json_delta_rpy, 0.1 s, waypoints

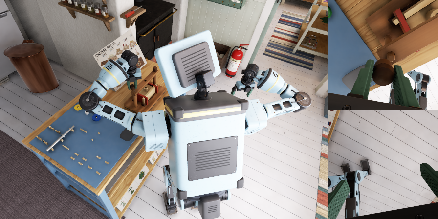R 326 -380 938, 1 -1 -100, 1 -100 1, 110. L 430 316 1022, -1 1 -100, 5 -100 -1, 29. Base. Camera -501 345 1892, 63 -16 -76, -20 -98 4

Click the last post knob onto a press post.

{"right": {"position": {"x": 0.1, "y": -0.3, "z": 0.6}, "rotation": {"roll": 0.4, "pitch": 0.5, "yaw": -0.5}}, "left": {"position": {"x": 9.8, "y": -12.2, "z": -8.0}, "rotation": {"roll": -0.4, "pitch": -0.3, "yaw": 0.0}, "grip": 0.19}, "base": {"forward": -0.2, "left": -0.3, "turn_left": 0.0}}
